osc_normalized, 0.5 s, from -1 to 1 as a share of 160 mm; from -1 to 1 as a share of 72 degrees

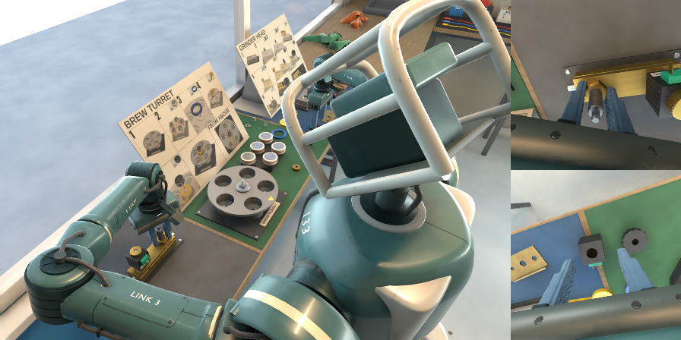R 441 -593 72, 0 0 -100, -10 100 0, 58. L 495 91 50, 0 0 -100, 22 98 0, 26. Base. Camera -30 390 761, 46 -60 -66, -79 -61 0

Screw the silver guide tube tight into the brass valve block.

[0.000, 0.000, 0.000, 0.000, 0.000, 0.000, -0.05, 0.001, 0.002, -0.001, 0.001, 0.008, -0.802, 0.67, 0.000, 0.000, 0.000]
